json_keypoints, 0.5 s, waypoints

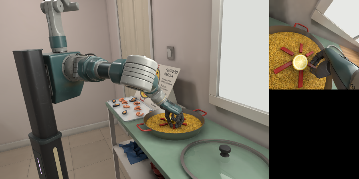R 322 -449 41, 0 0 -100, 50 -87 0, 8, tips 14 34 124, 23 58 125, 6 58 125, -10 42 56, -22 42 51. Base. Camera -451 -848 475, 75 61 -27, 61 -79 -7
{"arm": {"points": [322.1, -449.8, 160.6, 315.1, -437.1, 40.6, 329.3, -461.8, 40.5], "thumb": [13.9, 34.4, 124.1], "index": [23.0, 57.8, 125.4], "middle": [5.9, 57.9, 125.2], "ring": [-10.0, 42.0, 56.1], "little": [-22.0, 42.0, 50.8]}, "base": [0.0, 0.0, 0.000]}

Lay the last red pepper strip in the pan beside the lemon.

{"arm": {"points": [321.5, -450.2, 169.3, 313.1, -435.3, 49.3, 329.6, -464.2, 49.2], "thumb": [13.8, 31.7, 124.3], "index": [23.2, 60.8, 125.4], "middle": [5.9, 61.1, 125.5], "ring": [-10.5, 41.5, 56.7], "little": [-21.6, 42.1, 50.6]}, "base": [-0.1, 0.1, 0.000]}
